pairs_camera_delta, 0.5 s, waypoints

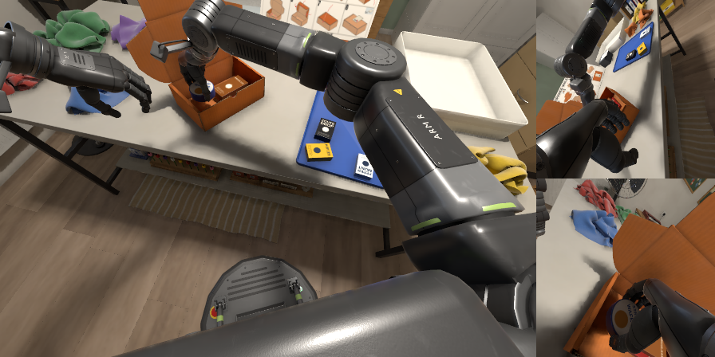R -202 -262 568, -3 48 88, -67 -66 34, 64, tips 15 6 125, 21 83 125, 4 86 125, -12 81 121, -27 90 109. L -304 -152 426, -13 27 96, -92 34 -22, 42, tips 15 -18 124, 21 -75 125, 4 -75 125, -12 -75 121, -28 -77 109. Base. Camera 1246, 4 -47 -88

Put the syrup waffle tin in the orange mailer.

R: position x=-7 y=+21 z=+57 rotation rx=+0.6 ry=+0.2 rz=+0.9 grip=-14 thumb thumb_x=-1 thumb_y=+17 thumb_z=-1 index index_x=-1 index_y=-9 index_z=-1 middle middle_x=+1 middle_y=-6 middle_z=+0 ring ring_x=+0 ring_y=-2 ring_z=+0 little little_x=+0 little_y=+0 little_z=+0 | L: position x=+0 y=+0 z=+0 grip=-1 thumb thumb_x=+0 thumb_y=+0 thumb_z=+0 index index_x=+0 index_y=+0 index_z=+0 middle middle_x=+0 middle_y=+1 middle_z=+0 ring ring_x=+0 ring_y=+0 ring_z=+0 little little_x=+0 little_y=+0 little_z=+0 | base forward=+0 left=+0 turn_left=+0.0
